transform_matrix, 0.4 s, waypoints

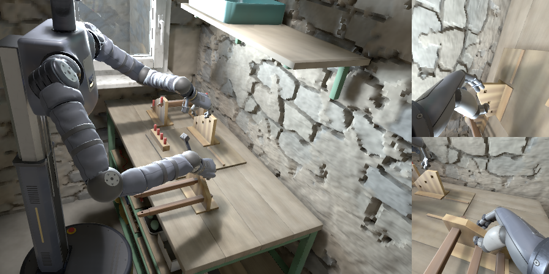R 537 -96 119, -18 52 -84, 94 33 1, 13, tips 16 32 124, 24 60 126, 7 60 125, -10 43 56, -22 42 51. L 558 213 218, 0 52 -85, -100 0 0, 36, tips 15 -21 125, 24 -72 126, 7 -72 125, -10 -40 66, -21 -39 59. Base. Camera 368 -1132 907, 14 85 -51, 99 -10 12
right matrix: -0.284 0.942 -0.177 0.537 0.786 0.334 0.520 -0.096 0.549 0.008 -0.836 0.119; gripper: 0.013; thumb: 0.016 0.032 0.124; index: 0.024 0.060 0.126; middle: 0.007 0.060 0.125; ring: -0.010 0.043 0.056; little: -0.022 0.042 0.051
left matrix: -0.004 -1.000 0.003 0.558 -0.855 0.005 0.519 0.213 -0.519 0.000 -0.855 0.218; gripper: 0.036; thumb: 0.015 -0.021 0.125; index: 0.024 -0.072 0.126; middle: 0.007 -0.072 0.125; ring: -0.010 -0.040 0.066; little: -0.021 -0.039 0.059
base: 0.000 0.000 0.000

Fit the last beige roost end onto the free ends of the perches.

right matrix: -0.282 0.942 -0.181 0.536 0.788 0.335 0.517 -0.097 0.548 0.004 -0.837 0.116; gripper: 0.001; thumb: 0.016 0.046 0.120; index: 0.022 0.051 0.123; middle: 0.006 0.053 0.122; little: -0.021 0.041 0.051
left matrix: 0.222 -0.967 -0.128 0.601 -0.832 -0.256 0.492 0.284 -0.509 -0.002 -0.861 0.204
